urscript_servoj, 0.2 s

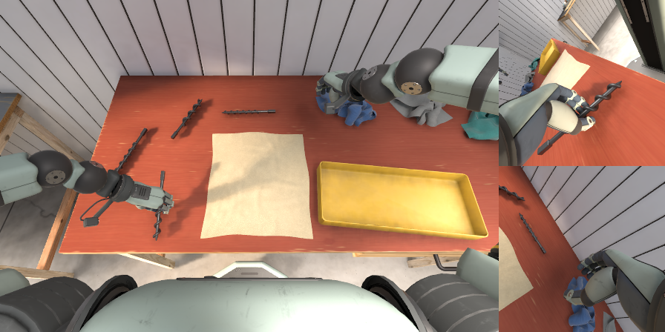R joints 124 44 44 108 31 15 -47, 573 -199 1031, 13 4 -99, 96 26 14, 42, tips 13 12 104, 18 67 105, 3 67 105, -10 67 102. L joints 109 73 37 120 33 -17 -140, 319 247 877, 1 0 -100, 4 100 0, 15, tips 12 -26 104, 18 -54 104, 3 -53 104, -10 -52 101. Torso joints 800. Base. Head 0 62. Camera 119 1 1514, 47 0 -88, 0 -100 0
servoj([2.1562, 0.7751, 0.7717, 1.8792, 0.5323, 0.2648, -0.8268]) # right
rq_move(122) # right
set_thumb([0.013, 0.012, 0.104]) # right
set_index([0.018, 0.067, 0.105]) # right
set_middle([0.003, 0.067, 0.105]) # right
set_ring([-0.010, 0.067, 0.102]) # right
servoj([1.9007, 1.2719, 0.6539, 2.0939, 0.5825, -0.2977, -2.4445]) # left
rq_move(209) # left
set_thumb([0.012, -0.026, 0.104]) # left
set_index([0.018, -0.054, 0.104]) # left
set_middle([0.003, -0.053, 0.104]) # left
set_ring([-0.010, -0.052, 0.101]) # left
set_torso([0.800])
set_base([0.000, 0.000, 0.0000])
set_head([0.0013, 1.0822])

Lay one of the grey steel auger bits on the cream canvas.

set_middle([0.003, 0.068, 0.105]) # right
servoj([1.9388, 1.2956, 0.6575, 2.1093, 0.6156, -0.3168, -2.4379]) # left
rq_move(253) # left
set_thumb([0.013, -0.031, 0.103]) # left
set_index([0.017, -0.050, 0.103]) # left
set_middle([0.003, -0.052, 0.104]) # left
set_ring([-0.011, -0.052, 0.102]) # left
set_base([0.000, 0.000, -0.0002])
set_head([0.0036, 1.0801])
